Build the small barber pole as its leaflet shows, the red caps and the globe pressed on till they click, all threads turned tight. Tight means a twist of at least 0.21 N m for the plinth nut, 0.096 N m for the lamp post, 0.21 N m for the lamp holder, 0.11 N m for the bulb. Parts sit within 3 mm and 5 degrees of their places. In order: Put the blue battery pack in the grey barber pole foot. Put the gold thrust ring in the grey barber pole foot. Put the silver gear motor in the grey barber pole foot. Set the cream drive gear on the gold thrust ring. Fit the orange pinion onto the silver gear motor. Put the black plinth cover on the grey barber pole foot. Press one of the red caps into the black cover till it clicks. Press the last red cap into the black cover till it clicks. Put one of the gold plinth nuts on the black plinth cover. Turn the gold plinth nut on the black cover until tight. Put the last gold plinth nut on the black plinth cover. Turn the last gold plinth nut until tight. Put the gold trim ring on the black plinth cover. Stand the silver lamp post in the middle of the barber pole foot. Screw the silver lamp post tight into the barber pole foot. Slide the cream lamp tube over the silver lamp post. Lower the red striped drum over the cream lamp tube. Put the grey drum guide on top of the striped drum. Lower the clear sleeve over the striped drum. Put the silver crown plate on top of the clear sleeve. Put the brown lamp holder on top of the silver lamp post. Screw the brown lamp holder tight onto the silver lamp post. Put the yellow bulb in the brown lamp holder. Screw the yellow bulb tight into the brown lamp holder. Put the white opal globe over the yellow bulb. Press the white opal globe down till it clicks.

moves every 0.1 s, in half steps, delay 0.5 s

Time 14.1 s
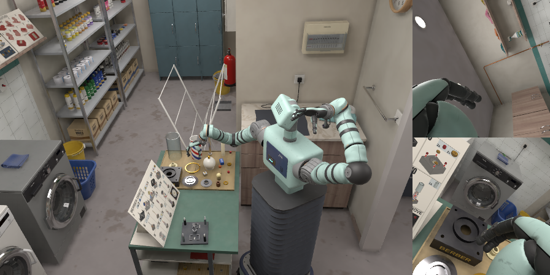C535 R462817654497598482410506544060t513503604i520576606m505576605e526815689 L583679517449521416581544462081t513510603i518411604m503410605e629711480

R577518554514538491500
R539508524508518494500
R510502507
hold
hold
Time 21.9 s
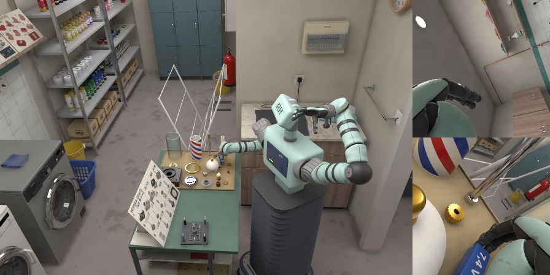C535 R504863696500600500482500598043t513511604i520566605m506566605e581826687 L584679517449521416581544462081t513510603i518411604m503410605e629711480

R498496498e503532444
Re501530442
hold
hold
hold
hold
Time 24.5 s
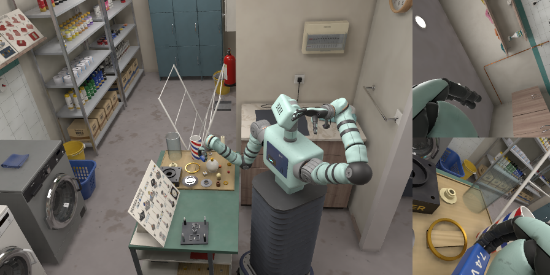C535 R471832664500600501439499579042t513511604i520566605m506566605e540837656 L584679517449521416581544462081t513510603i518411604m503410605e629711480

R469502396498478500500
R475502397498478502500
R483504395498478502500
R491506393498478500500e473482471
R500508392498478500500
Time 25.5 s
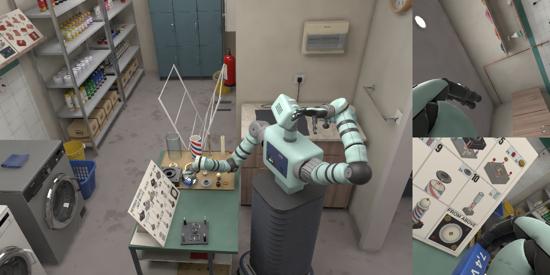C535 R450834609500600501413499548042t513511604i520566605m506566605e518828640 L583679517449521416581544462081t513510603i518411604m503410605e629711480

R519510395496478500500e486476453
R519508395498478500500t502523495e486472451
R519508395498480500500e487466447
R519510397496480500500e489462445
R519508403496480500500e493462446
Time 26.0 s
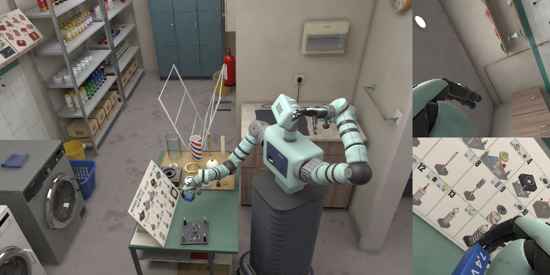C535 R453837579500600501405499530042t513511604i520566605m506566605e513823628 L583679517449521416581544462081t513510603i518411604m503410605e629711480

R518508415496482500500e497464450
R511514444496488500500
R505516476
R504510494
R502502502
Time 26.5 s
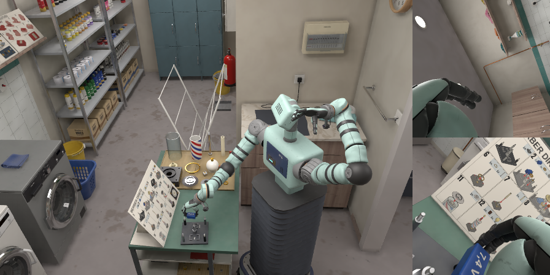C535 R457840549499600501401499511042t513511604i520566605m506566605e510814613 L583679517449521416581544462081t513510603i518411604m503410605e629711480

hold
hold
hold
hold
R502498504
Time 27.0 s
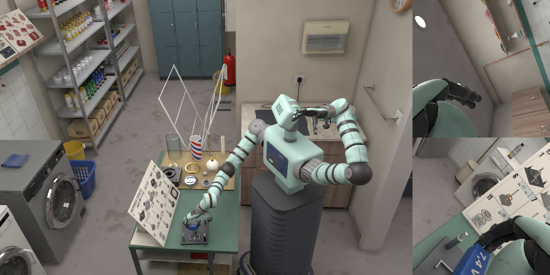C535 R460844536499600500400499502042t513511604i520566605m506566605e509809605 L583679517449521416581544462081t513510603i518411604m503410605e629710480

R504498504
hold
hold
hold
R502498500500496500500
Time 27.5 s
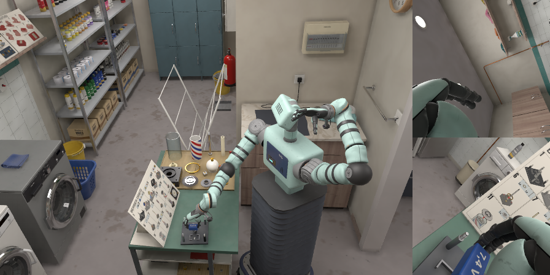C535 R460844536499600500400499502042t513511604i520566605m506566605e509809606 L583679517449521416581544462081t513510603i518411604m503410605e629711480

R502504500
R500522500500496500500
R500542502
R502554504
R502554502
R502540502
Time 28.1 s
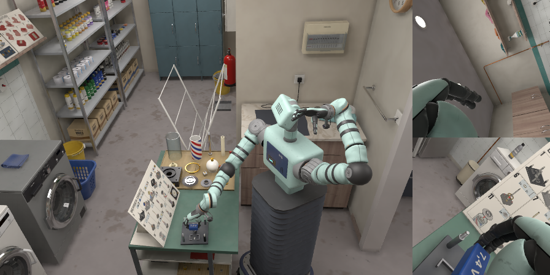C535 R460844536500600500400500501042t513511604i520566605m506566605e510809606 L583679517449521416581544462081t513510603i518411604m503410605e629711480

R502522504
R500510504
hold
hold
hold
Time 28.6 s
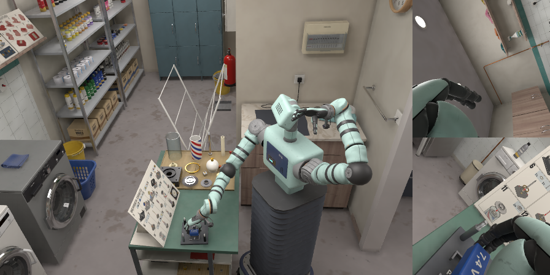C535 R460856535500600500400500499042t513511604i520566605m506566605e511810606 L583679517449521416581544462081t513510603i518411604m503410605e629711480

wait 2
R504496504492502504500
R504496506484502509500
R504496506481500511500e496520538
R502496506481500511500
R502502506
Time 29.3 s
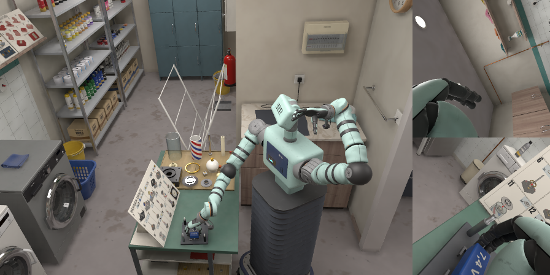C535 R460860535500600500400500499042t513511604i520566605m506566605e511811606 L583679517449521416581544462081t513510603i518411604m503410605e629711480

R502506504496500502500
R504504500
R506498500500500498500
R502498502501500490500
R500500502499498484500
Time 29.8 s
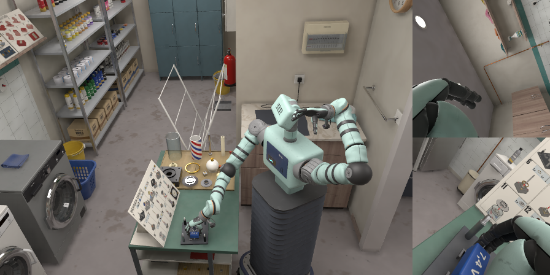C535 R460860536492599487400492501042t513511604i520566605m506566605e511815613 L583679517449521416581544462081t513510603i518411604m503410605e629711480

R500498506499498488500t501522496i500488498
R502496506502500496500
R504498500516500499500
R504500494528500499500
R502502494522500499500
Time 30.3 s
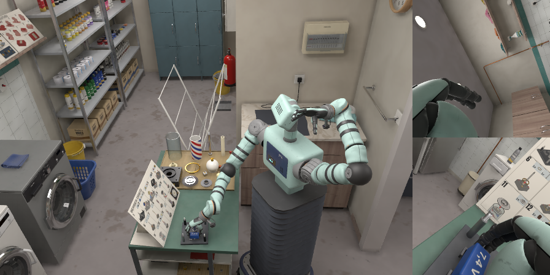C535 R460861536494599486400494501042t513512604i520567606m506567605e511816613 L583679517449521416581544462081t513510603i518411604m503410605e629711480

R502502498
R502502502
R502502504
R502502502
hold
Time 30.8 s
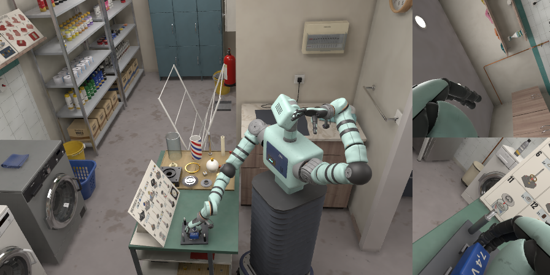C535 R460862536500600496400500500042t513512604i521567605m506567605e511812608 L583679517449521416581544462081t513510603i518411604m503410605e629711480

hold
hold
R500496502
hold
hold
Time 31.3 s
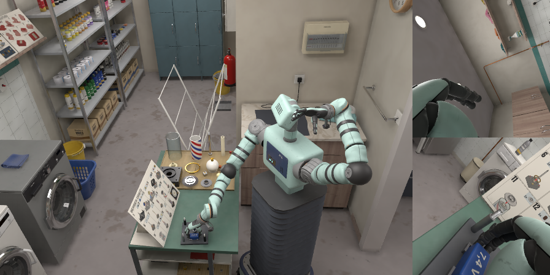C535 R460863536500600500400500500042t513512605i521567605m506566605e511810605 L583679517449521416581544462081t513510603i518411604m503410605e629711480

hold
R502498502t501514498i499493499m500493498
Rt500502500i500499500m500499500
Rt500499500i500501500m500501500
R502498502t500498500i500501500m500501500
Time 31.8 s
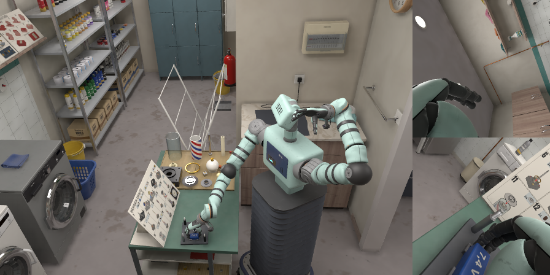C535 R460863535500600500400500500043t513511605i520566605m506566605e511810605 L583679517449521416581544462081t513510603i518411604m503410605e629711480

Rt500498500i500502500m500502500
Rt500498500i500502500m500502500
Rt500494500i500507500m500507500
Rt500496500i500505500m500505500
hold
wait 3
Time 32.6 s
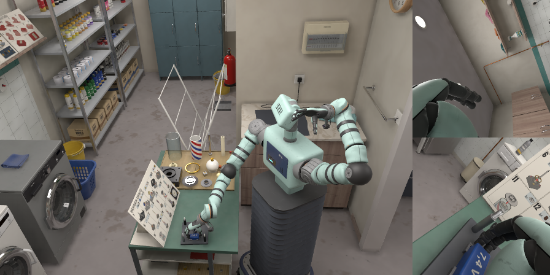C535 R460863535500600500400500500049t513508605i520570605m506569605e511810605 L583679517449521416581544462081t513510603i518411604m503410605e629711480

hold
Rt500501500
R502494502
R502486502
R502474504
R500460504
R500448502
R502442502
R502446502
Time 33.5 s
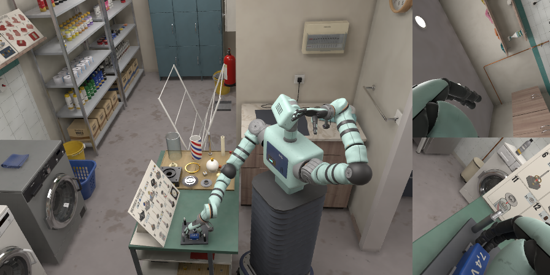C535 R460863535500600500400500500056t513505605i520574605m506574605e511810605 L583679517449521416581544462081t513510603i518411604m503410605e629711480

R502460502
R502476502
R500488502
hold
hold
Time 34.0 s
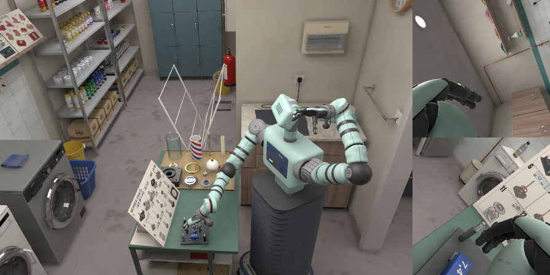C535 R460852535500600500400500500056t513505605i520574605m506574605e510810606 L583679517449521416581544462081t513510603i518411604m503410605e629711480

hold
Rt500499500i499501500m499497499
Rt500494500i497506500m498483493
Rt500489500i495511500m498469479
Rt500486499i494513499m500468465
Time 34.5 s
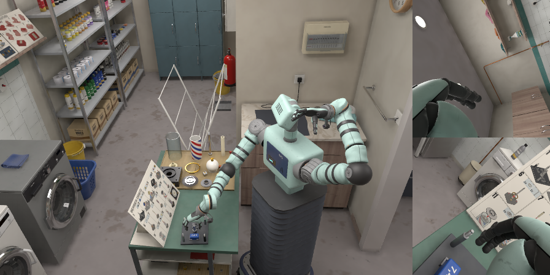C535 R460847535500600500400500500056t513505605i520574605m506574605e510810606 L583679517449521416581544462081t513510603i518411604m503410605e629711480

Rt500489498i495509498m502479465
hold
hold
Rm500499496
hold
Rm500500499
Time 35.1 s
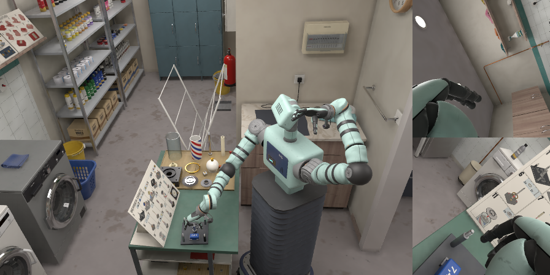C535 R460847535500600500400500500058t513493604i515587605m505541579e510810606 L583679517449521416581544462081t513510603i518411604m503410605e629711480

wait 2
R505496514500498500500t500508501i500496501
R513494529500494500500t500511498i500491497
R522494549500488500500t500515492i500488491e499536558
R530492570500482500500t500514487i500491489e494540584
R538490586500476500500t500511489i500491488e499542598
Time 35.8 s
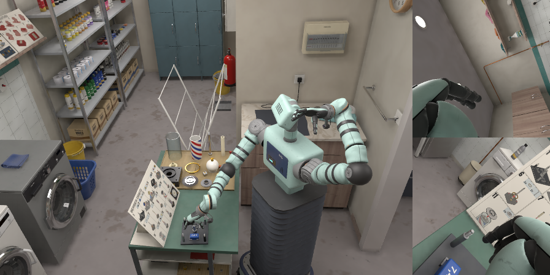C535 R460847535500600500400500500060t513489603i513587605m505537562e510810606 L583679517449521416581544462081t513510603i518411604m503410605e629711480

R541490594500474498500t500505496i500496497e509540603
R543490596500474498500t500503500i500496499m500500499e515534603
R543490596502474498500t500500499i500500498m501500500e515524605
R543494594502474498500t500503498i500498497m500500501
R543496594502474498500t500502498m500500501
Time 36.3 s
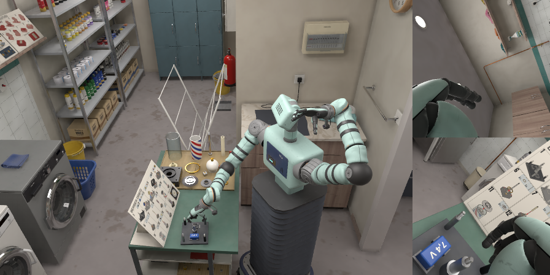C535 R465845547499600500401499489035t513507595i513573597m505537562e510817618 L583679517449521416581544462081t513510603i518411604m503410605e629711480

R541498596502474498500t500502499i500497499
R541502596502472498500t500503499i500496499m500500499
R543506596500472498500t500508498i501492498m500500497
R543508596500474498500t500502500i500498500m500500499
R541512596500474498500t500499500i500502501m500500501
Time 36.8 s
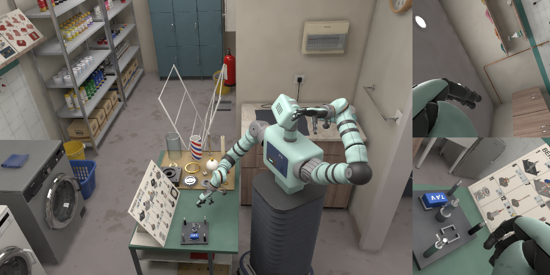C535 R477843573499600499407499464028t513512591i513568592m505537563e514825647 L583679517449521416581544462081t513510603i518411604m503410605e629711480

R541516594502474498500t500496501
R541518592502474500500m500500501
R541520592500472500500
R541522592500472498500
R541522590500474498500
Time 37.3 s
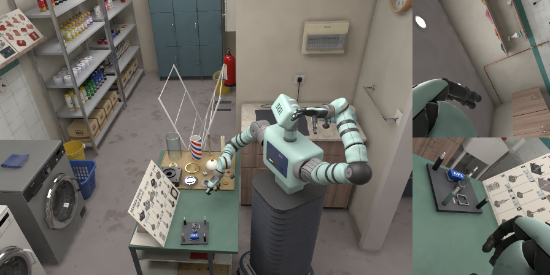C535 R489845599500600499419499442020t513517590i514562591m505537561e523820680 L583679517449521416581544462081t513510603i518411604m503410605e629711480

R539524590500474500500
R538526586500474500500
R531538568500476498500
R522548547500478498500
R511542527500486500500
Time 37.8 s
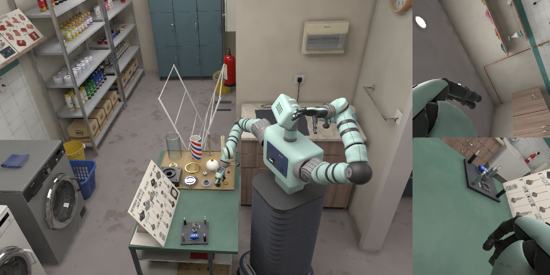C535 R500851625500600500436500423025t513514591i514565592m505537563e539798709 L584679517449521416581544462081t513510603i518411604m503410605e629711480

R504530508500492500500
R500514500
hold
hold
hold
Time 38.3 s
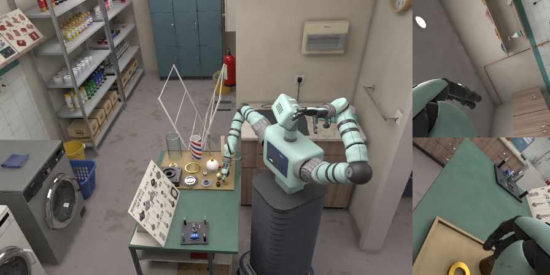C535 R508861644500600500455500411025t513514591i514565592m505537563e544774717 L584679517449521416581544462081t513510603i518411604m503410605e629711480

hold
R498498498
R498498496
hold
hold
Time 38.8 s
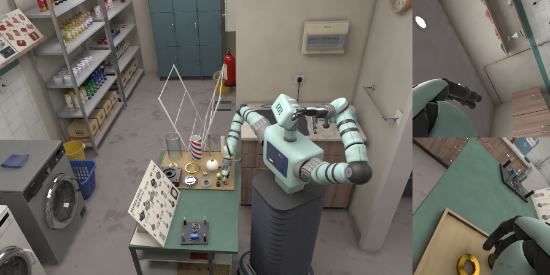C535 R509865644500600500457500410025t513514591i514565592m505537563e542775717 L584679517449521416581544462081t513510603i518411604m503410605e629711480

hold
R500500500
R498504500502500500500
R498508498
R498508498
R498508498
R498508500
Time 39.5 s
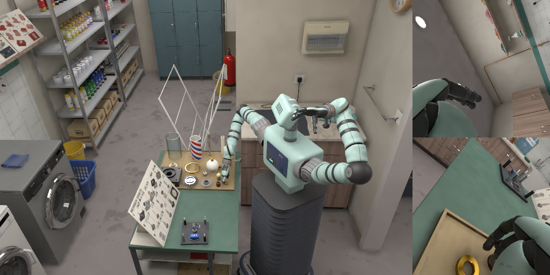C535 R508865644500600500457500410025t513514591i514565592m505537563e542776717 L584679517449521416581544462081t513510603i518411604m503410605e629711480

R500508500
R500508498
R500508498
R500508500
R500508500
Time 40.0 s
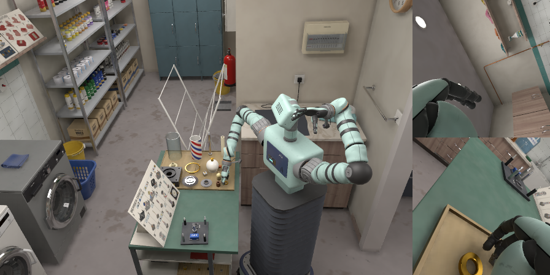C535 R508867644500600500457500410025t513514591i514565592m505537563e542778716 L584679517449521416581544462081t513510603i518411604m503410605e629711480

R500508500
R500496500
R500496500
hold
hold
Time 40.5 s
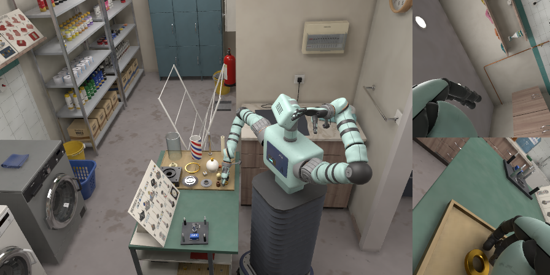C535 R508870644500600500457500410025t513514591i514565592m505537563e543781716 L584679517449521416581544462081t513510603i518411604m503410605e629711480

hold
hold
Ri499500500
R500500500
hold
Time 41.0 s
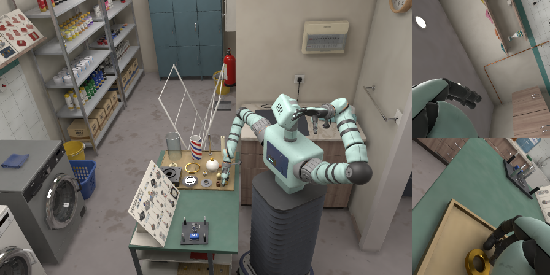C535 R508870644500600500457500410025t513513591i514565591m505537563e542781716 L584679517449521416581544462081t513510603i518411604m503410605e629711480

hold
Rt500503500i500497501
Rt501505500i501495501
hold
Ri501495500
Ri500495500
Rt500501500i500495500
Rt499498500i500499500
Rt500502499i501497499m500500498
Rt500506498i501494498m500500497
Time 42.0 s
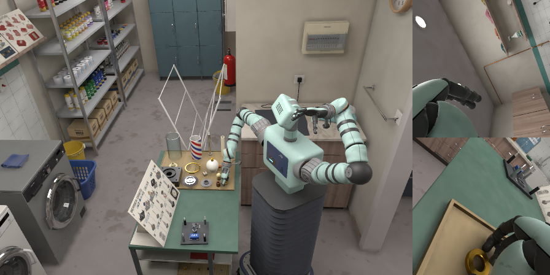C535 R508870644500600500457500410019t514518591i514561592m505537563e542781716 L584679517449521416581544462081t513510603i518411604m503410605e629711480

Rt500507498i501493498
R500496500t501509498i501491498m500500497
R500486500i501491497m500500497
R500472496
R497452490500496500500t501509497m500500497
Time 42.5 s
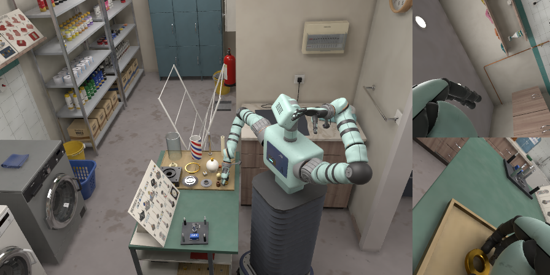C535 R508870644500600500457500410017t514518590i514558591m505537562e542781716 L584679517449521416581544462081t513510603i518411604m503410605e629711480

R491436478500494500500
R476442451500494500500
R464454424500492500500m500500498
R456460412498490500500
R457460410498492500500
